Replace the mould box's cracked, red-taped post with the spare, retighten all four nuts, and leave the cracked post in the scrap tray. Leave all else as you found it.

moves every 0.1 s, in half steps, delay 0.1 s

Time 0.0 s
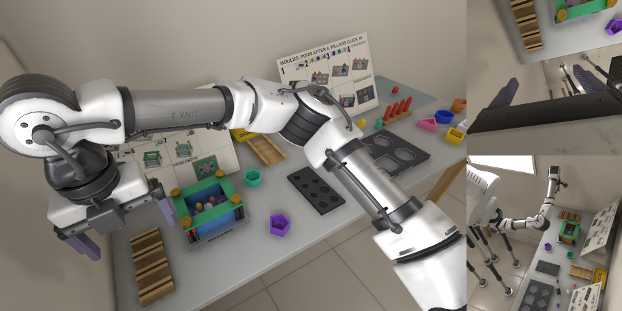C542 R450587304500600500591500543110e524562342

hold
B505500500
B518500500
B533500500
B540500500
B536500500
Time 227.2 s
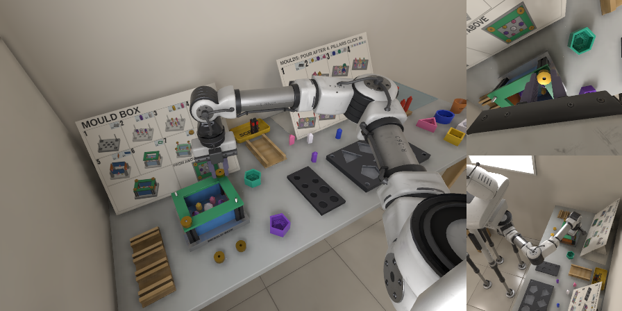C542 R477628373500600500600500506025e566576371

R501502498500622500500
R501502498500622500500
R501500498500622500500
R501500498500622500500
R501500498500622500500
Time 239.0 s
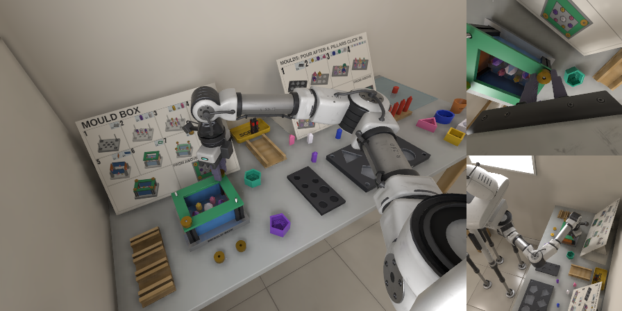C542 R477628373500600500538500592026e565584373

R500500500500616500500
R500500500500620500500
R500500500500622500500
R500500500500622500500
R500500500500620500500
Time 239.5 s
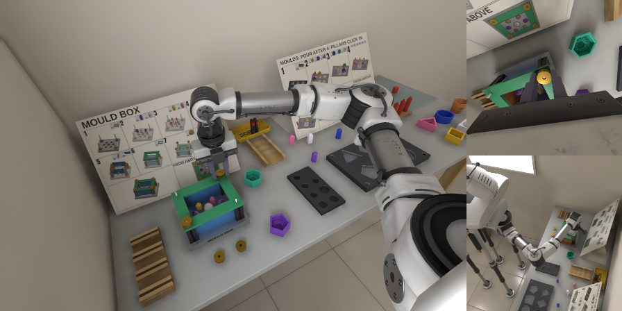C542 R477628373500600500599500516026e565580372

R502500501500620500500
R502500501500620500500
R503500500502622501500
R503500500500622500500e502484497
R503500500500620500500
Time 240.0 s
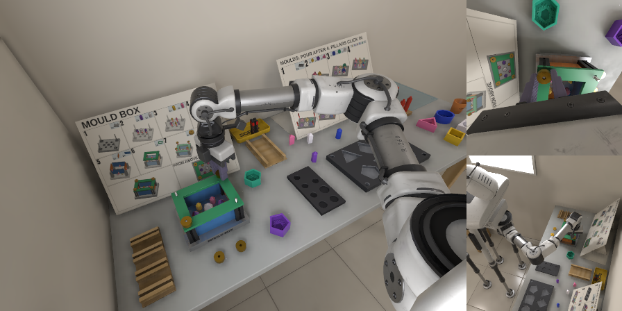C542 R476628373500600500558500418026e566575371

R503500500500620500500
R503500500500622500500
R501500498500622500500
R502502497498620499500
R502502497498620499500
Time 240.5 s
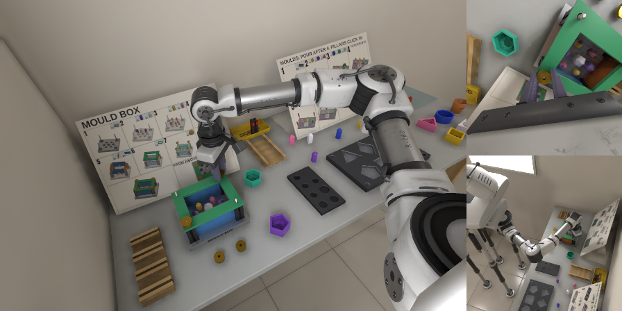C542 R477628373499600500451500413026e566569370

R501502498498620499500
R501502498500620500500e498480493
R501502498500622500500e499504502
R501502498500622500500
R501502498500620500500e500494497
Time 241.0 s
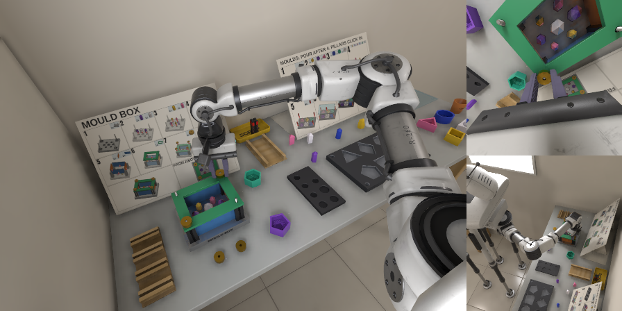C542 R477628373500600500400500506025e566564368

R501502498500620500500e500510503
R501502498500612500515
R501502498500572500510
hold
hold
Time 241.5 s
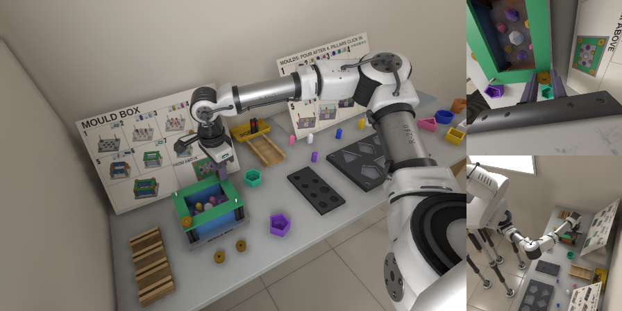C542 R477628373500600500449500586025e566562368

hold
hold
hold
hold
R500498500500450500500
R500498500500400500500
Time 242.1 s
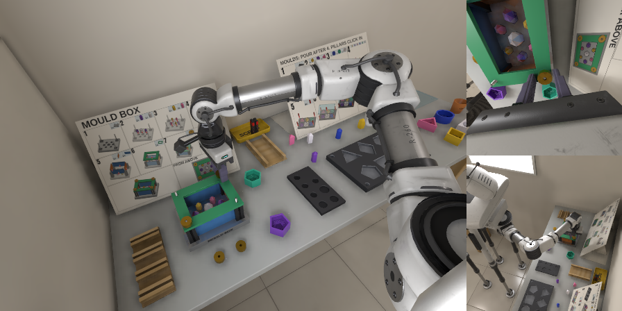C542 R477629373500600500447500585035e566562368

R500500500500382500500
R499500502500380500500
R500500500500380500500e498532509
R500500500500380500500
R500500500500378500500
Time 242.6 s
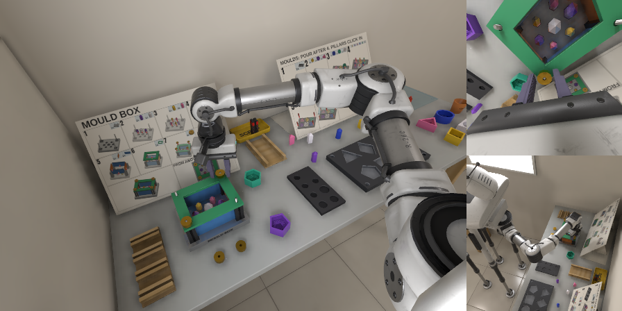C542 R477628373500600500400500491035e566569370

R500500500500378500500
R500500500500380500500
R500500500500380500500
R499500502500380500500
R499500502500380500500
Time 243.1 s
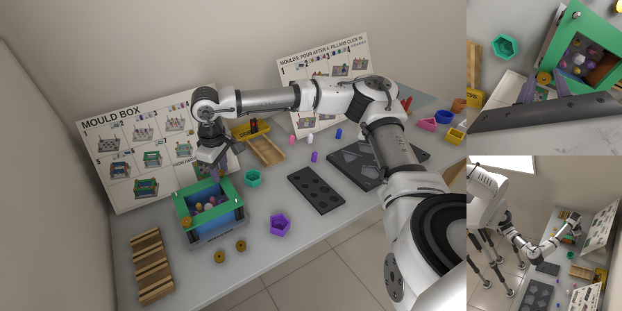C542 R477628373500600500465500406035e566576371

R500500500500378500500
R500500500500378500500
R502500501500380500500e498522503
R500500500500380500500
R500502500500380500500
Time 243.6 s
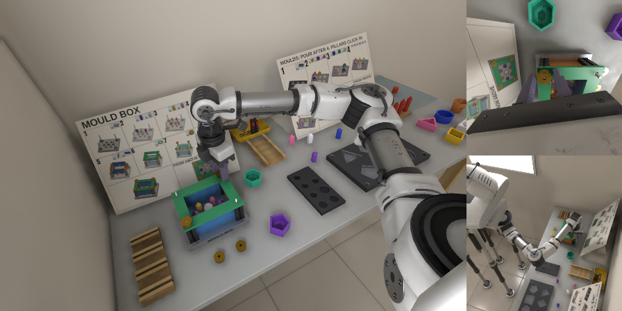C542 R477628373500600500569500428035e566581372

R500500500500380500500
R500500500500378500500
R500500500500378500500e500498500
R500500500500380500500e501484498
R500498500500380500500
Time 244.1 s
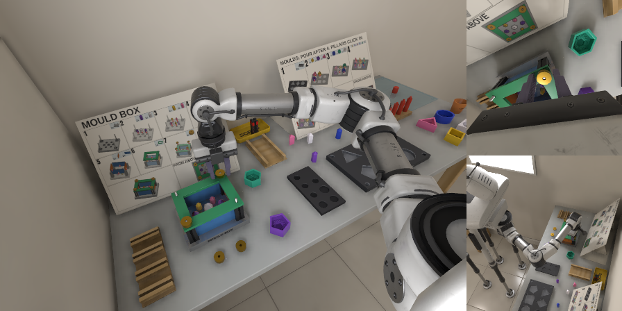C542 R477628373500600500595500531035e565583373

R500500500500380500500
R499500502500388500465
R500500500500428500500
hold
R500500500500496500500
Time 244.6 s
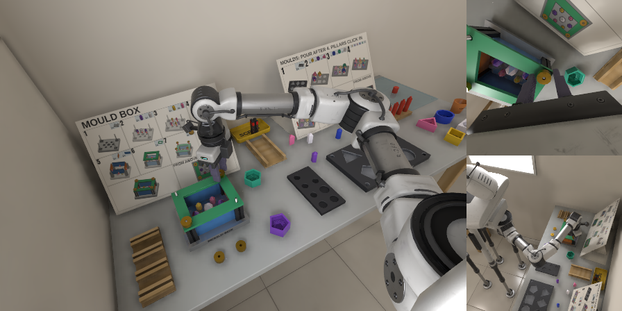C542 R477628373500600500537500593035e565584373

hold
hold
R500500500500508500500
R500500500500550500500
R500500500500596500500
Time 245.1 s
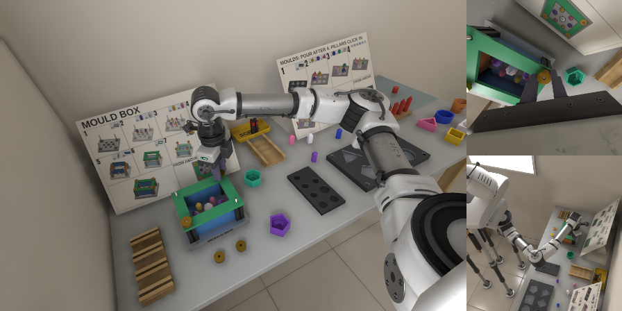C542 R477628373500600500542500591026e565584373

R500500500500616500500
R500500500500620500500
R500500500500622500500
R500500500500622500500
R500500500500620500500
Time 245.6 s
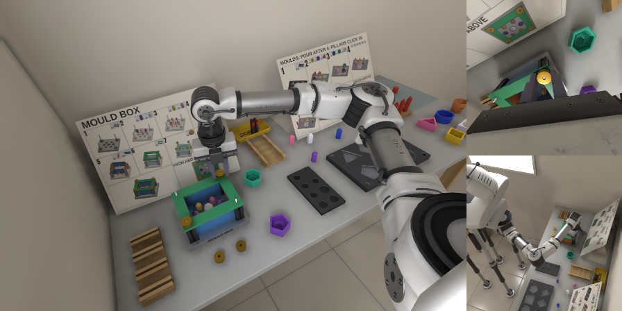C542 R477628373500600500600500505026e566580372

R500500500500620500500
R500500500500620500500
R500500500500622500500
R500500500500622500500e498482496
R500500500500620500500
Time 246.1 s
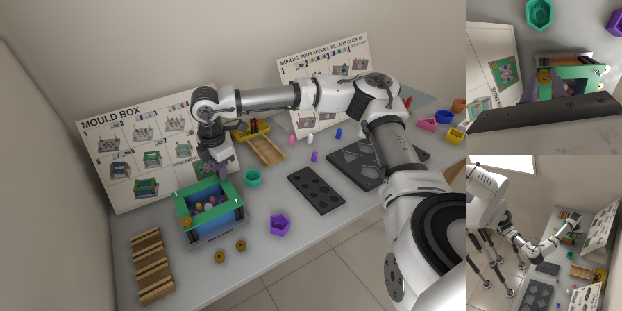C542 R477628373500600500548500412026e566574371

R500500500500620500500
R500500500500622500500
R500500500500622500500
R500500500500620500500
R500500500500620500500
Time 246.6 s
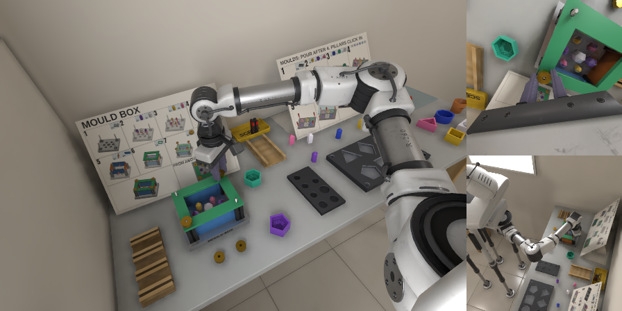C542 R477628373500600500442500419026e566568369

R500502500500620500500e498478493
R500502500500620500500e500492497
R500502500500622500500e502504501
R500502500500622500500
R500502500500620500500e502504501
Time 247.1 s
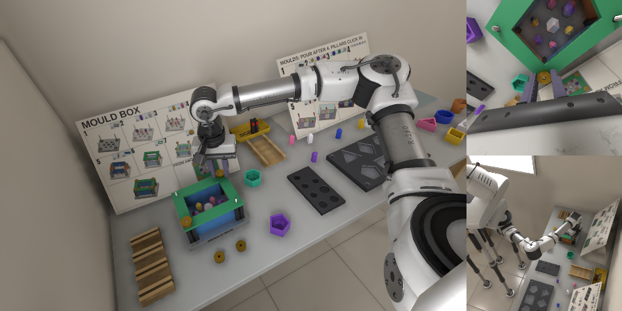C542 R477628373500600500402500517026e566564368

R500502500500620500500e502506501
R500502500500614500514
R500502500500572500509
R500502500500526500500
hold
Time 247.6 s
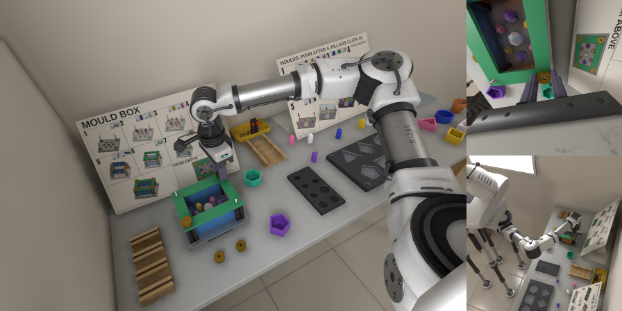C542 R477628373500600500450500587029e566561367

hold
R500498500
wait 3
R500500500500450500500
R500500500500400500500
R499500502500380500500e503536512
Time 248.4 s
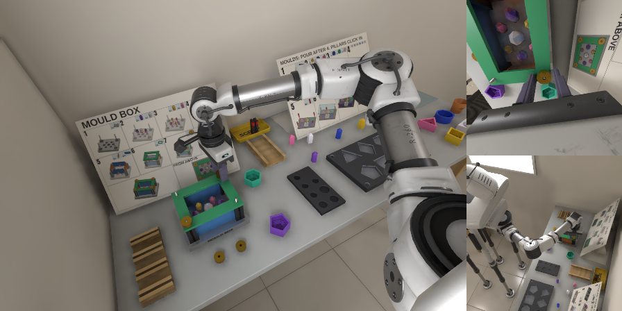C542 R477628373500600500439500579035e566562368

R500500500500380500500
R500500500500380500500
R500502500500380500500
R500500500500378500500
R500500500500378500500
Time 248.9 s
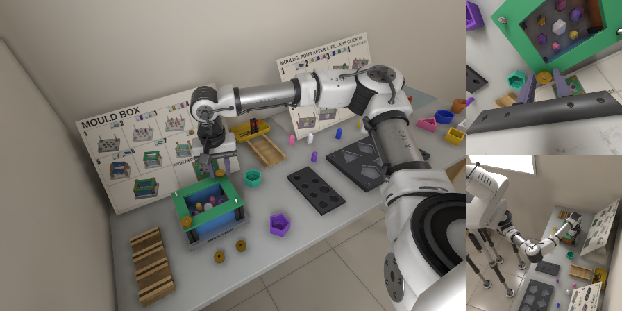C542 R477628373500600500402500480035e566570370

R500500500500380500500
R500500500500380500500
R500500500500380500500
R500500500500380500500
R500500500500378500500
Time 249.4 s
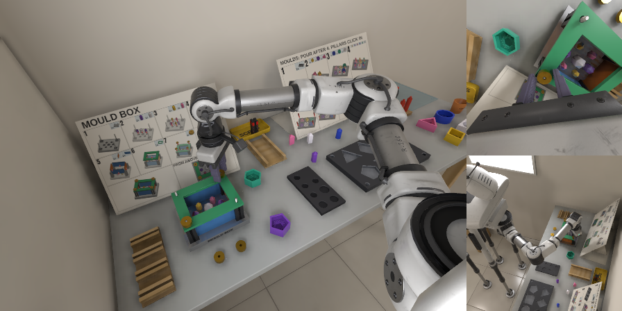C542 R477628373500600500476500403035e566576371

R500502500500378500500e499528504
R500502500500380500500
R500500500500380500500
R500500500500380500500
R500500500500380500500
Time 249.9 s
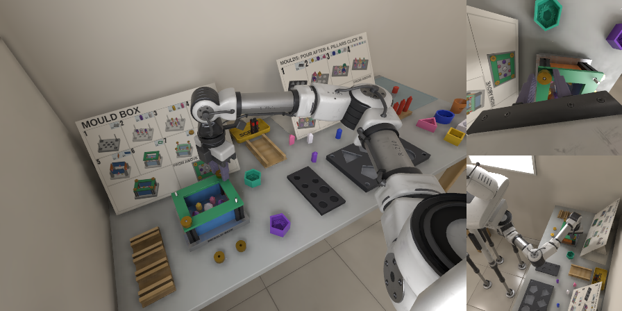C542 R477629373500600500577500436035e566582372

R500500500500378500500
R500500500500378500500
R500500500501380498500e498488499
R500500500501380498500e501484498
R500500500500380500500
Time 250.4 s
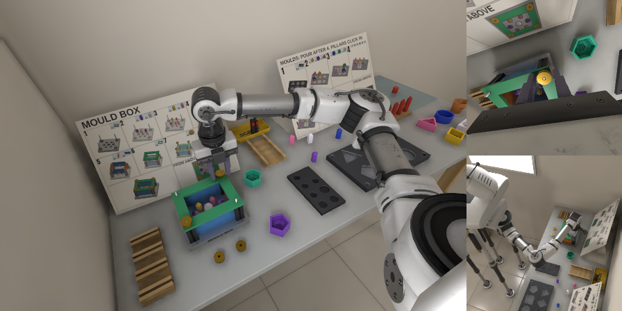C542 R477629373500600500591500542035e565583372

R500500500498388499465
R500500500500428500500
hold
R500500500500496500500
hold
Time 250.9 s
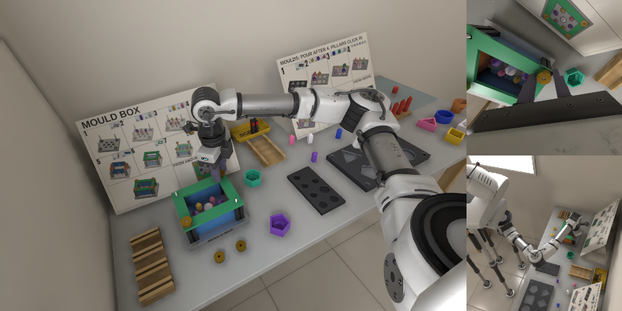C542 R477628373499600500537500593027e565584373

hold
R500500500500508500500
R500500500500548500500
R500500500500592500500
R500500500500612500500
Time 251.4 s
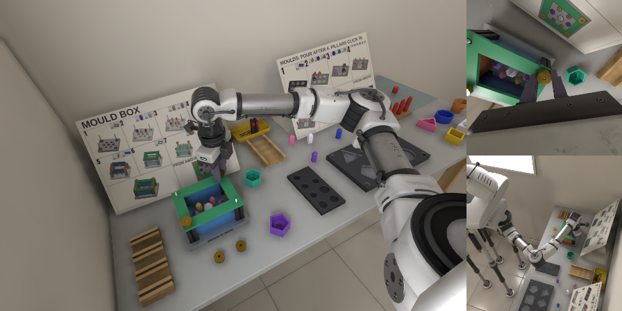C542 R477628373500600500549500587026e565583372

R500500500500616500500
R500500500500616500500
R500500500500616500500
R500500500500616500500
R500500500500616500500
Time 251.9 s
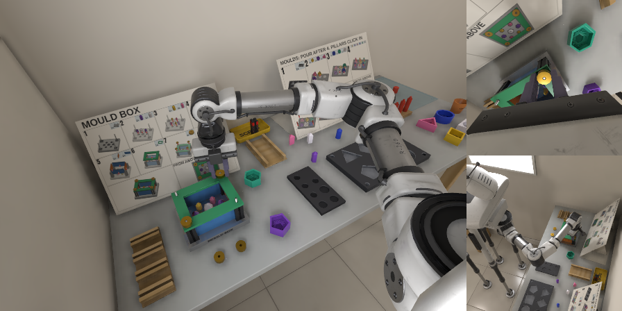C542 R477629373500600500600500499026e566579372

R500500500500616500500
R500500500500618500500
R500500500500618500500
R500500500500616500500
R500500500500616500500
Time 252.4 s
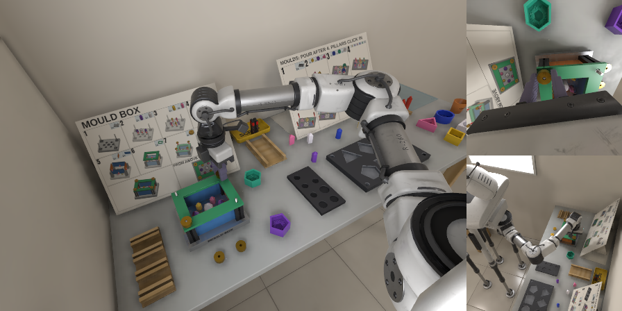C542 R477629373500600500546500411026e566573371

R500500500500616500500
R500500500500616500500
R500500500500616500500e502480494
R500500500500616500500
R500500500500618500500
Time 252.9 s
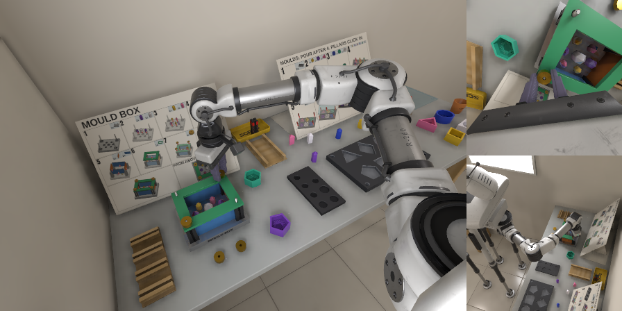C542 R477629373500600500444500417026e566567369

R500500500502618501500e501486496
R500500500502618501500e503500500
R500500500500618500500
R500500500500618500500e500500500
R500498500500618500500e500508503
